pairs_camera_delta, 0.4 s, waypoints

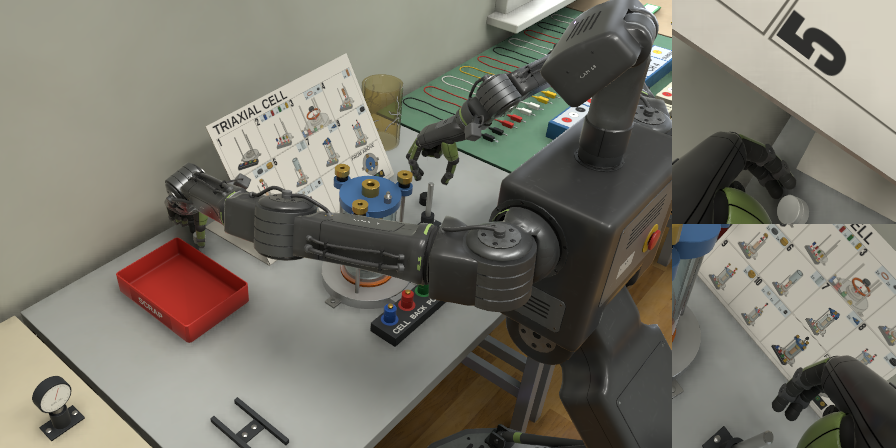R 195 -99 1479, -1 79 61, -92 -24 30, 38, tips 15 20 124, 24 73 125, 7 74 126, -10 41 66, -21 39 60. L -284 21 1506, -1 79 62, 31 59 -75, 35, tips 15 -22 125, 24 -72 125, 6 -71 125, -10 -40 66, -22 -39 60. Base. Camera 965, 1 -79 -62

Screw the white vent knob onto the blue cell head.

R: position x=-1 y=+1 z=-1 grip=-9 thumb thumb_x=+0 thumb_y=+5 thumb_z=+0 index index_x=+0 index_y=-5 index_z=+0 middle middle_x=+0 middle_y=-6 middle_z=+0 ring ring_x=+0 ring_y=+0 ring_z=+0 little little_x=+0 little_y=+0 little_z=+0 | L: position x=-1 y=+0 z=+0 rotation rx=+0.0 ry=+0.1 rz=+0.0 grip=-9 thumb thumb_x=+0 thumb_y=-6 thumb_z=+0 index index_x=+0 index_y=+4 index_z=+1 middle middle_x=+0 middle_y=+4 middle_z=+1 ring ring_x=+0 ring_y=+0 ring_z=+0 little little_x=+0 little_y=+0 little_z=+0 | base forward=+0 left=+0 turn_left=+0.0
